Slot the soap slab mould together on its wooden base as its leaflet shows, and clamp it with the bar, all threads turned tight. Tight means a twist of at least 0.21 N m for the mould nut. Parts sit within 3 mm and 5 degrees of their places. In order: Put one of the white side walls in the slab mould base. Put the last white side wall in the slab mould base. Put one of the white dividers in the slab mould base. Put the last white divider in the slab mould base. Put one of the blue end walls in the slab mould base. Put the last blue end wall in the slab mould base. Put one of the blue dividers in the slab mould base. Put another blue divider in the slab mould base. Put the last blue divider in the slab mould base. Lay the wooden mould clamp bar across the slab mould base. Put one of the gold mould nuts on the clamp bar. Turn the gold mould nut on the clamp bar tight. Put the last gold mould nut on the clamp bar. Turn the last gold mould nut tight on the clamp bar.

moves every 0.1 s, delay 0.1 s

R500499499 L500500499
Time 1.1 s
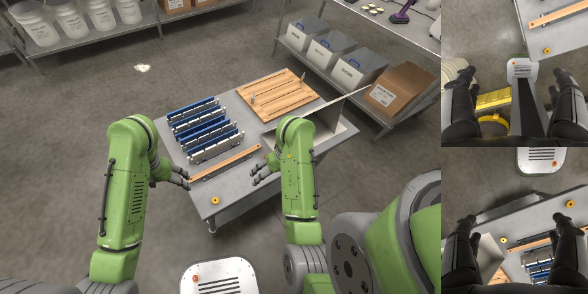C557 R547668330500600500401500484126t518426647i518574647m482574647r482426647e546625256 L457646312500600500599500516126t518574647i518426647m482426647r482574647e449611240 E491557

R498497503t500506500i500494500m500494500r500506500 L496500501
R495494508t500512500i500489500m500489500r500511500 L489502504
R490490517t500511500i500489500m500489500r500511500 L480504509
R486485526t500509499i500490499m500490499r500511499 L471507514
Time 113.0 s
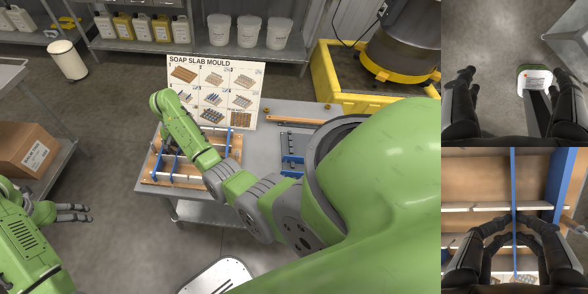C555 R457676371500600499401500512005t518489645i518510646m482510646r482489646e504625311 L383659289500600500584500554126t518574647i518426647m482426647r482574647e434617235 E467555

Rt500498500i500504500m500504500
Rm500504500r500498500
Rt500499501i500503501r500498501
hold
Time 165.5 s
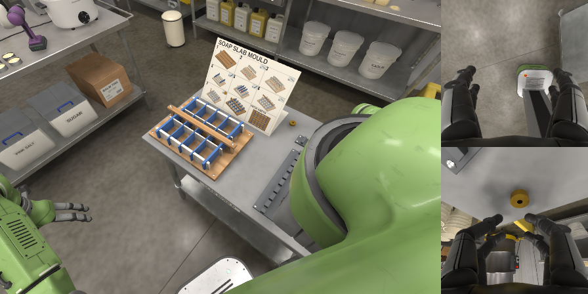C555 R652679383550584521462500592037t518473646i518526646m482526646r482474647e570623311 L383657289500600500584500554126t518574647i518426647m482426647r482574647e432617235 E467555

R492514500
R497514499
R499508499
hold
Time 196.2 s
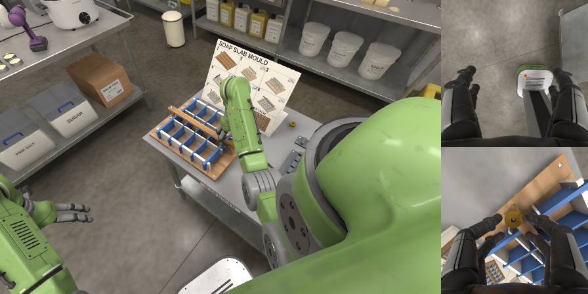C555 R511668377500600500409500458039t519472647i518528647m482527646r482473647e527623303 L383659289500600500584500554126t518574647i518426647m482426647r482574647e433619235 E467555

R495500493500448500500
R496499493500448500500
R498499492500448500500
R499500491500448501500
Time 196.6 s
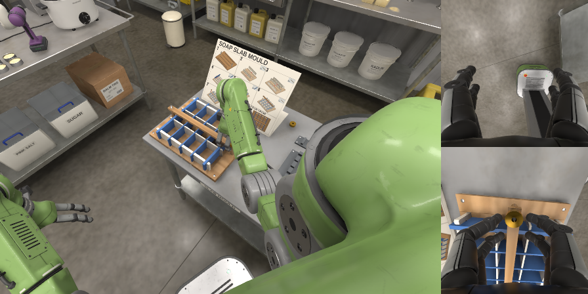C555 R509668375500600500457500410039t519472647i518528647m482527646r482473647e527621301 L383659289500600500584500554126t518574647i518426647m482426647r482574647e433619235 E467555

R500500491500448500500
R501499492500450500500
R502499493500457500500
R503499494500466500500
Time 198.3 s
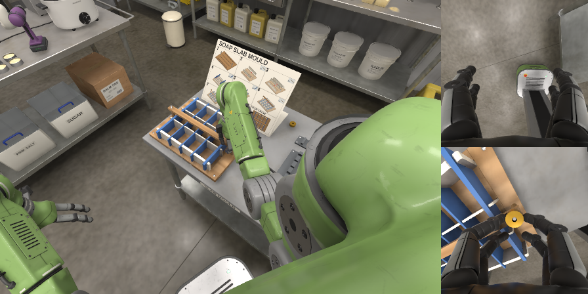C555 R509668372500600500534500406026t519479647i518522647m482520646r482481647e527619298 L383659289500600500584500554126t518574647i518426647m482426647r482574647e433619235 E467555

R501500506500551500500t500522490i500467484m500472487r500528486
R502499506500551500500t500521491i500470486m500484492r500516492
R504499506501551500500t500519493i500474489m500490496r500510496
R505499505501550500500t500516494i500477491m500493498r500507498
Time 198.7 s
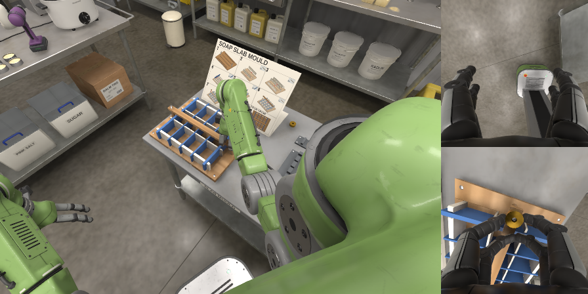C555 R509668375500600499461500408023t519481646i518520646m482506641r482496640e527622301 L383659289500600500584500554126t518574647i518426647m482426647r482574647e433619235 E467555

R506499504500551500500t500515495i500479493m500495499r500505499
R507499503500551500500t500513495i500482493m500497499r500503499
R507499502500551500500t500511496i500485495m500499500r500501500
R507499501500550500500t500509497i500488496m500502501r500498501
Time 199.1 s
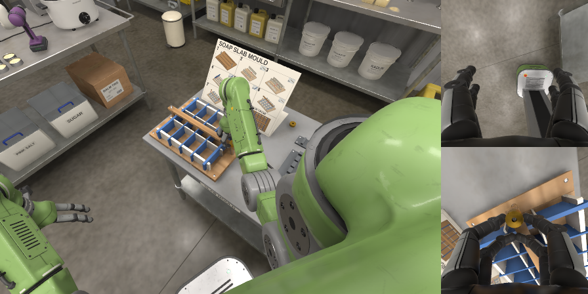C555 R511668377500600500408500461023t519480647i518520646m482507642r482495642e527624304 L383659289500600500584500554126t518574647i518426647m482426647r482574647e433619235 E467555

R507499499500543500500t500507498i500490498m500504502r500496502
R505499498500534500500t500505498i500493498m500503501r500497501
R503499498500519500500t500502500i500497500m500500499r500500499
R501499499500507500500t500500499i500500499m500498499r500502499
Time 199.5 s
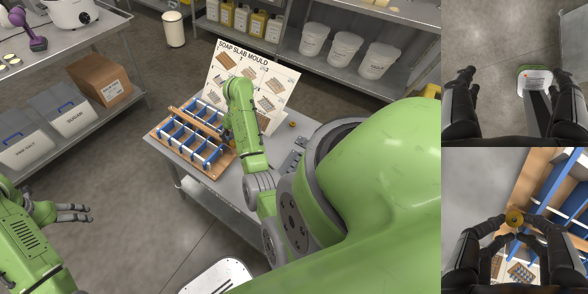C555 R514668377500600500403500525025t518480647i518520647m482510644r482492644e528627304 L383659289500600500584500554126t518574647i518426647m482426647r482574647e433619235 E467555

Rt500499499i500501499m500499499r500501499
Rt500499499i500502499m500501500r500499500
Rt500498500i500502500m500503500r500497500
Rt500495500i500505500m500508501r500491501
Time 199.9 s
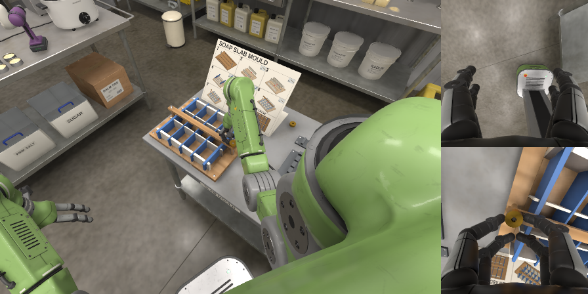C555 R514668377500600500405500531029t518477646i518523646m482510643r482492643e528627304 L383659289500600500584500554126t518574647i518426647m482426647r482574647e433619235 E467555

Ri500504500m500511502r500486502
Rt500498500i500502500m500511503r500486503
Rt500501500m500509503r500490503
Rr500494502
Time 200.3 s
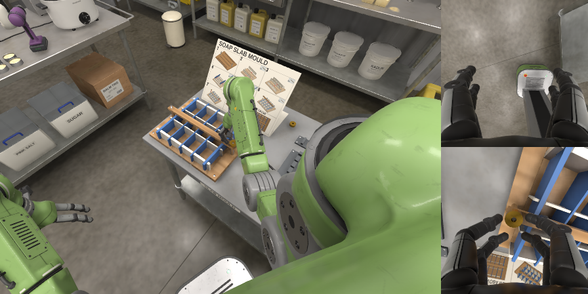C555 R514668377500600500405500531036t518473646i518526646m482521645r482479645e528627304 L383659289500600500584500554126t518574647i518426647m482426647r482574647e433619235 E467555

Rm500503501
hold
Rm500501500
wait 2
Rr500499500
Rt500502500i500498500m500497500r500502500
Rt500508500i500492500m500492500r500508500
Rt500504500i500497500m500498500r500502500
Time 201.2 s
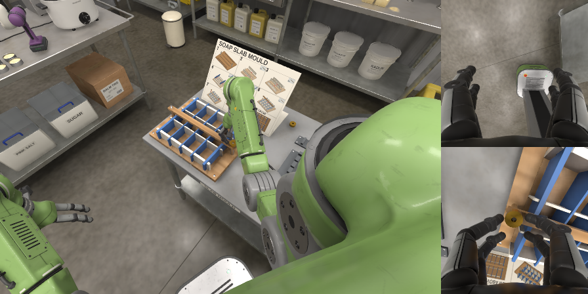C555 R514668377500600500405500531030t518477646i518524646m482523647r482477646e528627304 L383659289500600500584500554126t518574647i518426647m482426647r482574647e433619235 E467555

Rt500508498i500488497m500488497r500512497
Rt500517493i500476490m500476490r500523490
Rt500526487i500463480m500464480r500535481
Rt500527486i500462479m500471482r500529483
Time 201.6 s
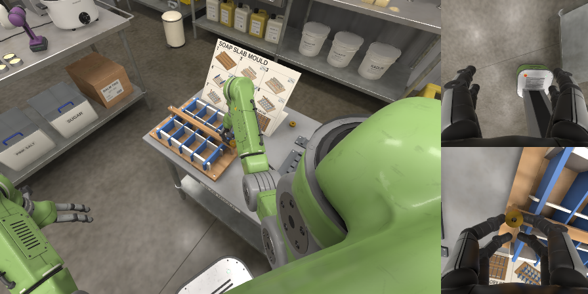C555 R514668377500600500405500530024t518480646i518520646m482507642r482493641e528627304 L383659289500600500584500554126t518574647i518426647m482426647r482574647e433619235 E467555

Rt500529486i500461478m500476486r500524486
R501499499500502500500r500523487
R502499498500516500500
R504498497500531500500r500523486
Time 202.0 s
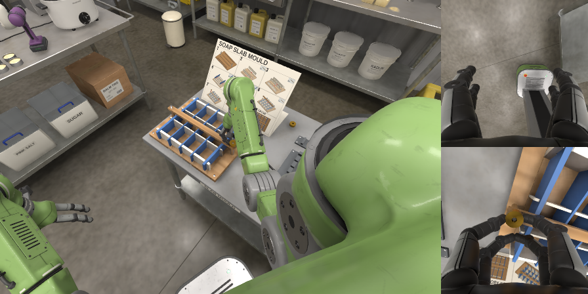C555 R515669377500600500406500534022t518481645i518519646m482505641r482495641e528627304 L383659289500600500584500554126t518574647i518426647m482426647r482574647e433619235 E467555

R505498496500537500500
R505499495500539500500
R504499495500539500500
R503498494500539500500e501500496
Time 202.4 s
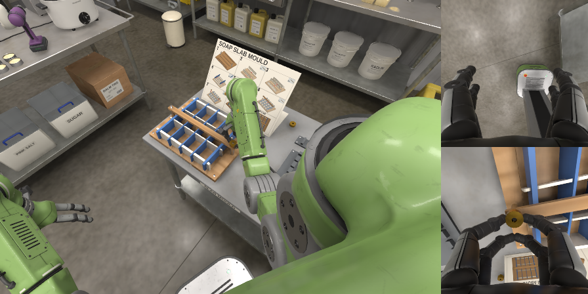C555 R517669376500600500439500579022t518481645i518519646m482505641r482495641e529630303 L383659289500600500584500554126t518574647i518426647m482426647r482574647e433619235 E467555

R502499494500538500500
R502499494500538500500
R503499494500539499500
R502499494500540500500
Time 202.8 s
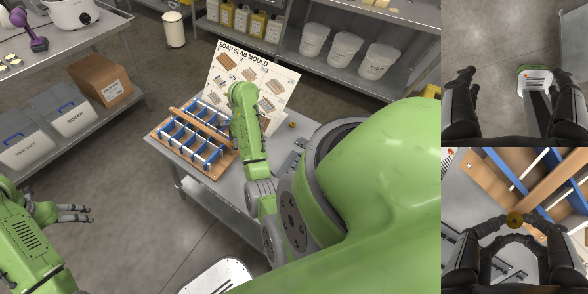C555 R518669373500600500491500600022t518481646i518519646m482505641r482495641e530632302 L383660289500600500584500554126t518574647i518426647m482426647r482574647e434619235 E467555

R500499493500539500500
R499499494500536500500
R499499496500523500500
hold
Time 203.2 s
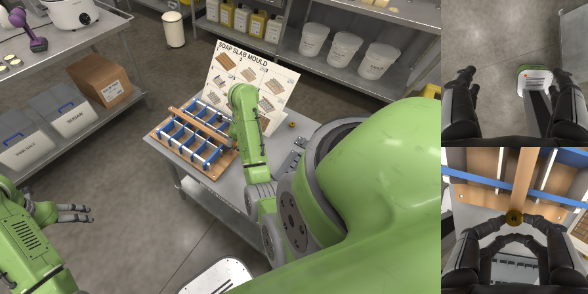C555 R517669371500600500543500590021t517481646i518519646m482505641r482495641e529634300 L383660289500600500584500554126t518574647i518426647m482426647r482574647e433619235 E467555

hold
hold
R496499499500512500500
R495499498500521500500i499461478
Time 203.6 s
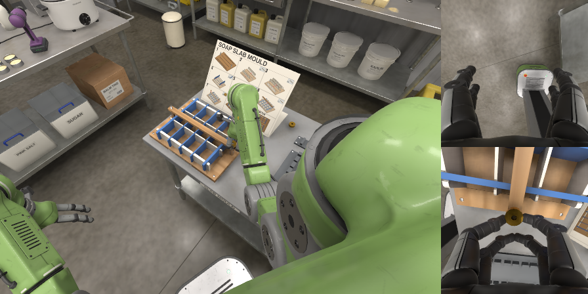C555 R517669371500600500548500588021t517481646i518519646m482505641r482495641e529634300 L383660290500600500584500554126t518574647i518426647m482426647r482574647e433619236 E467555

R496499499500515500500i499461478
Ri498461478
Rt502528486i498461478
Ri498461478
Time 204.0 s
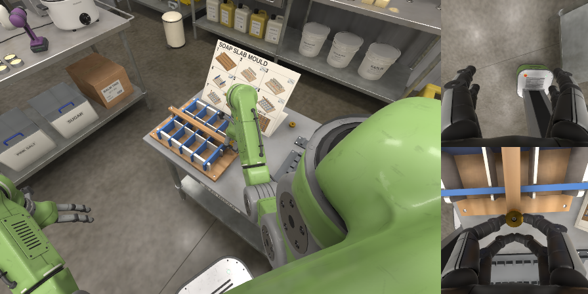C555 R517669370501600500563500578022t517481646i518519646m482505641r482495641e529635300 L383660290500600500584500554126t518574647i518426647m482426647r482574647e433619236 E467555

R500499499i498461478
Ri498461478
Ri498461478
Ri498461478
R500499499i498461478
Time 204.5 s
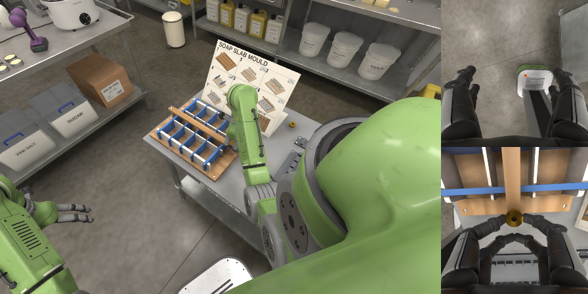C555 R517669370501600500563500578022t518481646i518519646m482505641r482495641e529634299 L383660289500600500584500554126t518574647i518426647m482426647r482574647e433619235 E467555

Ri498461478
Rm500477485
Rm500478485r500522486
R500499499500500500500
Rm500479485r500521486
Rm500480485
Rr500520486
Rm500481486r500519486
Rt501516494i500476491m500491494r500508494
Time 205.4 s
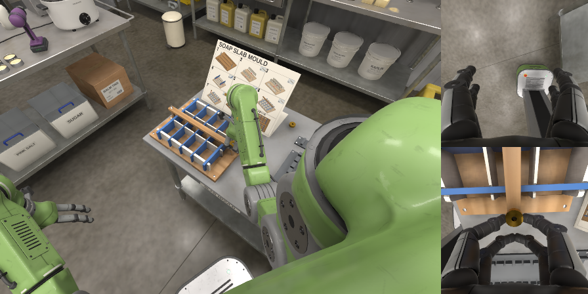C555 R517669370501600500562500578022t518481646i518519646m482505640r482495639e529634299 L383660289500600500584500554126t518574647i518426647m482426647r482574647e433619235 E467555

Rt500502499i500497499m500504500r500496500
Rt500499500i500501500m500506501r500493501
Rt500499500i500501500m500507502r500493502
Rt500498500i500501500m500505501r500495501
Rt500498500i500501500
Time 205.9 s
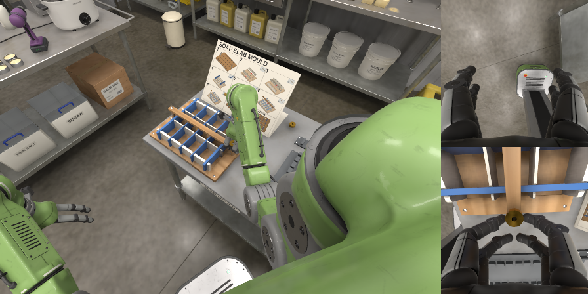C555 R517669370501600500562500578027t518479646i518522646m482511641r482489641e529634299 L383660289500600500584500554126t518574647i518426647m482426647r482574647e433619235 E467555

Rt500493500i500506500m500511503r500489503
Ri500507500m500513504r500487504
Rt501497500i500504500m500513504r500487504
Rm500508503r500492503
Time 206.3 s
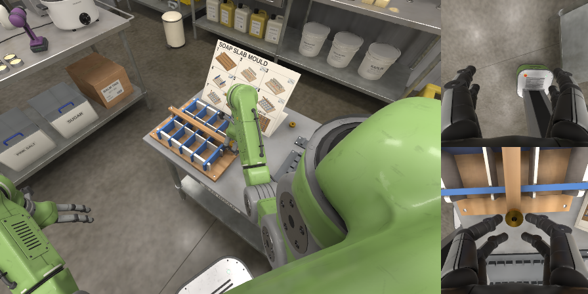C555 R517669370501600500563500578039t518472646i518527646m482522644r482478644e529634299 L383660289500600500584500554126t518574647i518426647m482426647r482574647e433619235 E467555

hold
R500499500500498500500m500502501
R500499501501491501500r500499501
R501499503501480501500
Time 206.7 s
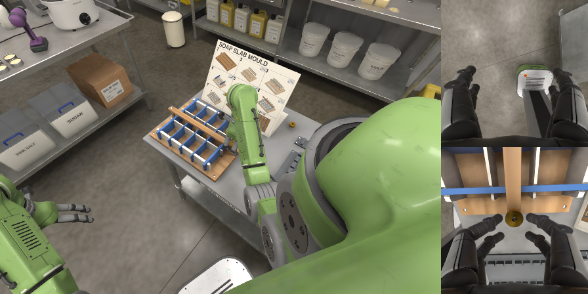C555 R517669370500600500560500580039t519473646i518528646m482527646r482472646e529634299 L383660289500600500584500554126t518574647i518426647m482426647r482574647e433619235 E467555

R503499504500468500500
R502499505500459500500r500501500
R501500505500454500500
R500499506500453500500
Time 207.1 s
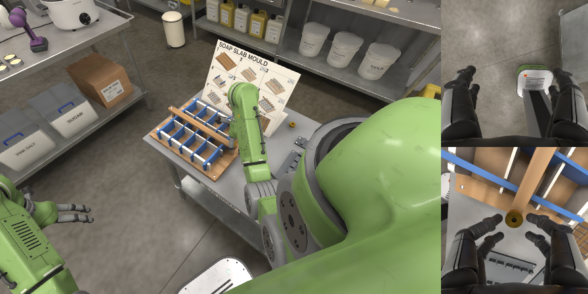C555 R517669372500600500513500599038t519473646i518528646m482528646r482472647e529633300 L383660289500600500584500554126t518574647i518426647m482426647r482574647e433619235 E467555

R499499506500456500500
R499499505501461500500
R499499503501472500500
R499499501500486500500
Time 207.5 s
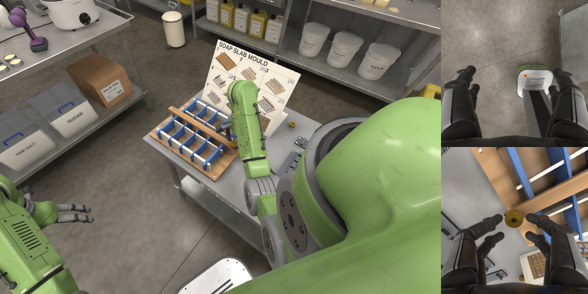C555 R517669375500600500452500588038t519473646i518528646m482528646r482473647e529630302 L383660289500600500584500554126t518574647i518426647m482426647r482574647e433619235 E467555

hold
hold
Re501490496
Re500490497 Le499501501
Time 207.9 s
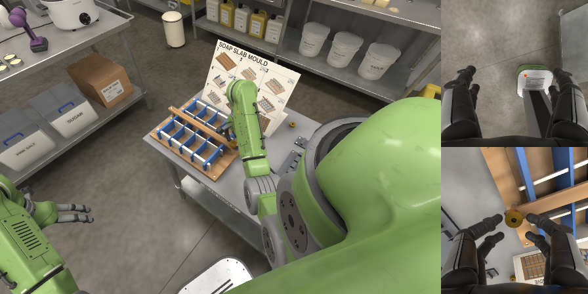C555 R517669375500600500446500584038t519473646i518528646m482528646r482473647e529630303 L383660289500600500584500554126t518574647i518426647m482426647r482574647e433619235 E467555

hold
hold
hold
hold
R501499499t500502500i500497500m500498500r500503500
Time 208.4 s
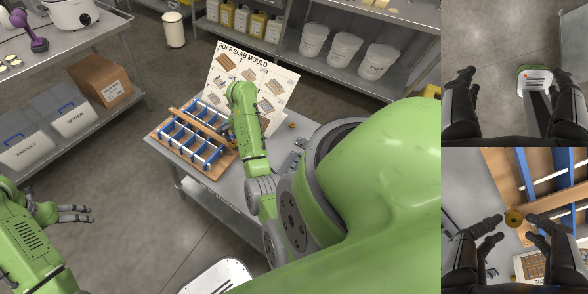C555 R517670375500600500446500584038t519473646i518528646m482528646r482473647e529628302 L383661289500600500584500554126t518574647i518426647m482426647r482574647e433621235 E467555

Rt500507500i500492500m500492500r500508500
Rt500511500i500488500m500488500r500512500
Rt500510500i500489500m500489500r500511500
Rt500505498i500491497m500492497r500509497
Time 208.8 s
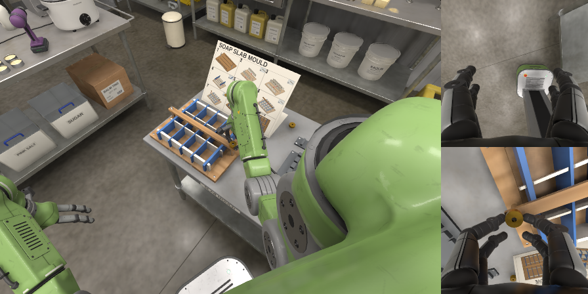C555 R517670375500600500446500584025t519480647i518521647m482518647r482483647e529628302 L383661289500600500584500554126t518574647i518426647m482426647r482574647e433621235 E467555

Rt500515493i500476489m500480490r500521490
Rt500525486i500463478m500469481r500531480
R500499499t500526486i500462477m500473483r500528482
Rt500529486i500460477m500476486r500524485
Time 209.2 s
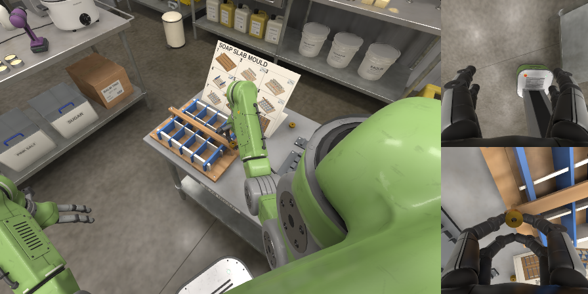C555 R517670375500600500446500584022t519481645i518519646m482506640r482496640e529628302 L383661289500600500584500554126t518574647i518426647m482426647r482574647e433621235 E467555

hold
R500498498500503500500
R501498497500515500500
R502498495501529500500
R502498493501535500500
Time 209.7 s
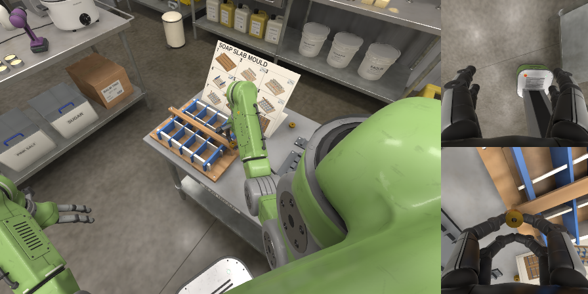C555 R517670375500600500460500592022t518481646i518519646m482505641r482495641e529629301 L383661289500600500584500554126t518574647i518426647m482426647r482574647e433621235 E467555

R501499493500537500500
R500499494500537500500
R502499494500537500500
R504499494500537500500
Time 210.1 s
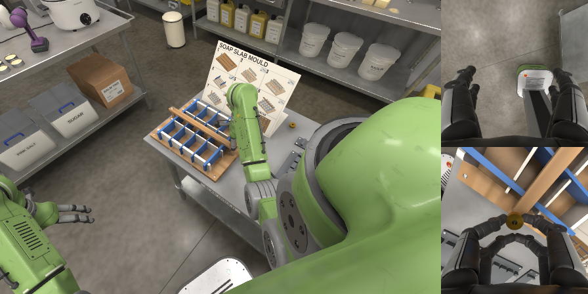C555 R517670372500600500513500599018t519484645i518519646m482505641r482495641e530632299 L383661289500600500584500554126t518574647i518426647m482426647r482574647e434621235 E467555

R506499494500534500500t499523488i500460476
R508499495500522500500
Ri500462478
R510499494500502499500
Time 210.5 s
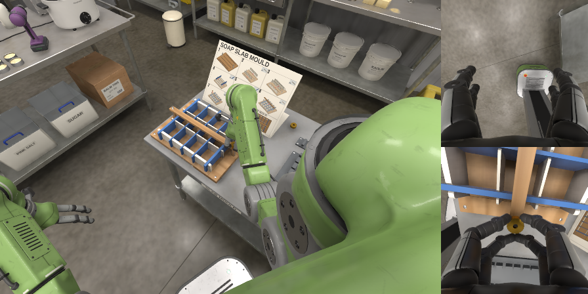C555 R516670370499600500549500587012t519488644i518516646m482505641r482495641e531633298 L384661288500600500584500554126t518574647i518426647m482426647r482574647e435620234 E467555

hold
hold
R502498498500500500500
hold
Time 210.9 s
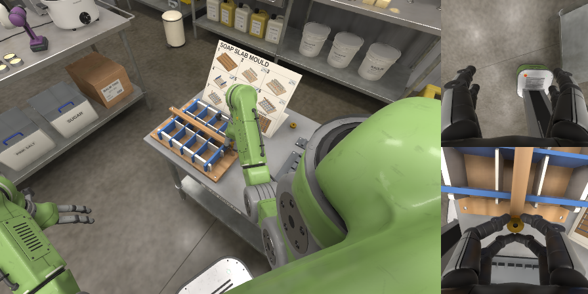C555 R516670370499600501551500586014t519487644i518517646m482505641r482495641e531633298 L384661288500600500584500554126t518574647i518426647m482426647r482574647e435621233 E467555

hold
hold
hold
R509500494t499513493i500470480m500478487r500523486
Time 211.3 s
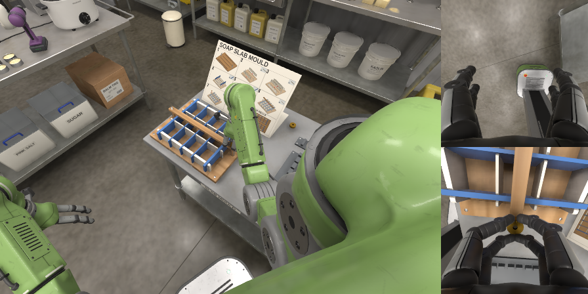C555 R514670371499600501551500586001t520494641i518511645m482505641r482495641e530633298 L384661288500600500584500554126t518574647i518426647m482426647r482574647e435621234 E467555

R512501493t499502499i500482489m500491495r500510494
R515501492499500499500t499485505i500503498m500511503r500489503
R514502492499501498500t499477507i500515502m500523506r500476506
Rt499476506i500516501m500523505
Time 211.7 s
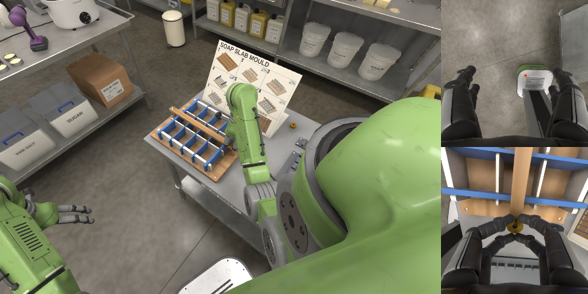C555 R516669371499600501551500586008t520491641i518516645m482509642r482492642e531633298 L384661288500600500584500554126t518574647i518426647m482426647r482574647e435621233 E467555

Rt499478506i500514501m500516503r500484503
Rt499490502m500506501
Rt499500500i500501500r500498500
R498500501t499504499i500498500
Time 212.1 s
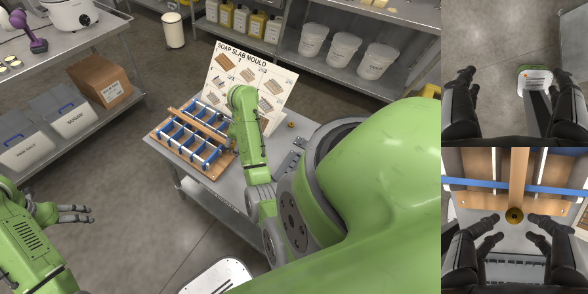C555 R516670371500600500551500586047t519468647i518531646m482528647r482472647e529634299 L382660290500600500584500554126t518574647i518426647m482426647r482574647e432621236 E467555

Ri500497500
Rt500502500m500499500r500501500
hold
hold
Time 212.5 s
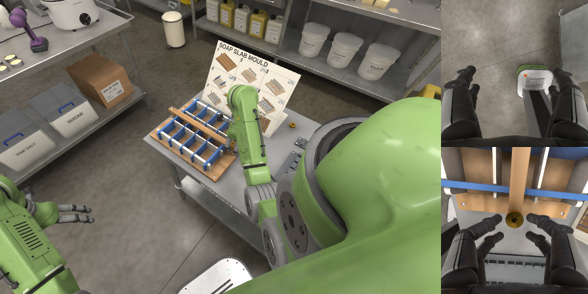C555 R517670370500600500551500586040t518472646i518528646m482528647r482472647e530633298 L383661289500600500584500554126t518574647i518426647m482426647r482574647e434621235 E467555

hold
hold
hold
hold
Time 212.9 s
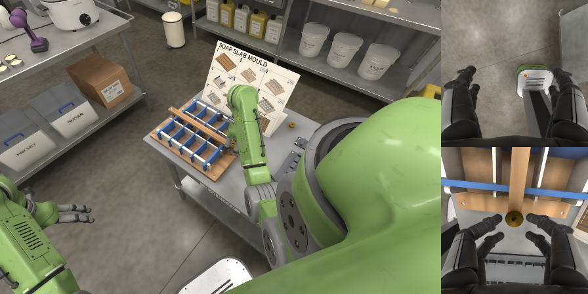C555 R517670370500600500551500586039t518472647i518528646m482528647r482472647e530633299 L383661289500600500584500554126t518574647i518426647m482426647r482574647e433621235 E467555

R500499499
hold
hold
R500499500
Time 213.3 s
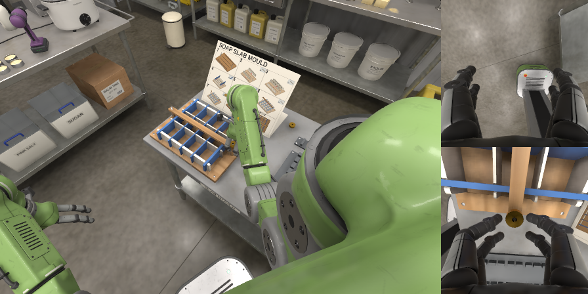C555 R517670370500600500551500586039t518472647i518528646m482528647r482472647e529633299 L383661289500600500584500554126t518574647i518426647m482426647r482574647e433621235 E467555

hold
R500499499
R500493499
R501485499
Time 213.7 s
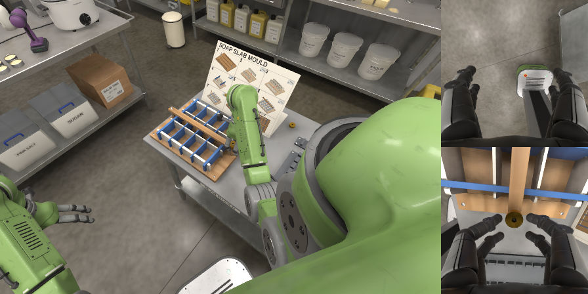C555 R517670371500600500551500586039t518472647i518528646m482528647r482472647e529633299 L383661289500600500584500554126t518574647i518426647m482426647r482574647e433621235 E467555

R506483501501496499500
R512486505501491496500
R519491509501487494500
R525495512502484493500
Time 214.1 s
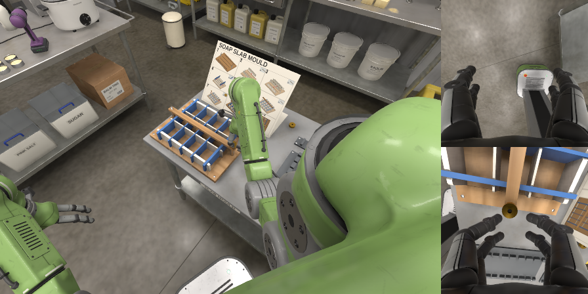C555 R520664373504600501543497590039t518472647i518528646m482528647r482472647e530630300 L383661289500600500584500554126t518574647i518426647m482426647r482574647e433621235 E467555

R529498513503483493500
R530499512503484493500
R530499511503484492500
R530499509503483492500
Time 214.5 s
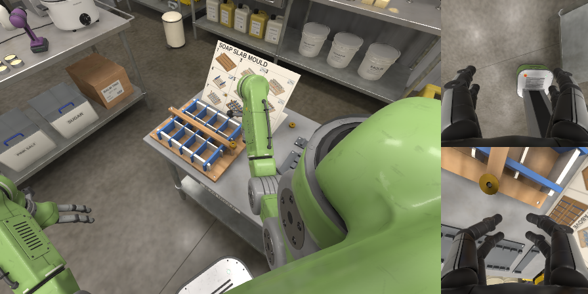C555 R533663378513599507519491598039t518472647i518528646m482528647r482472647e531629302 L383661289500600500584500554126t518574647i518426647m482426647r482574647e433621235 E467555

R531499507503483492500
R532500505503483492500
R532499504503484493500
R532500504503484493500
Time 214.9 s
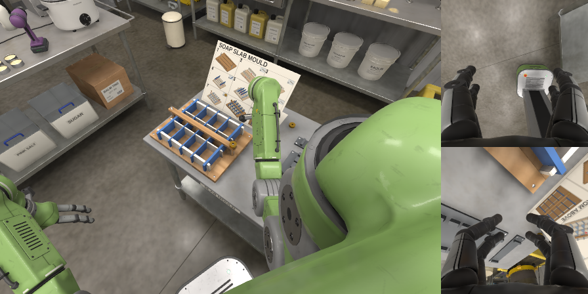C555 R547663382521596515492486599039t518472647i518528646m482528647r482472647e534631301 L383661289500600500584500554126t518574647i518426647m482426647r482574647e433621235 E467555

R532500504503483492500
R531500504503483492500
R531499504503484493500
R532499505503484493500
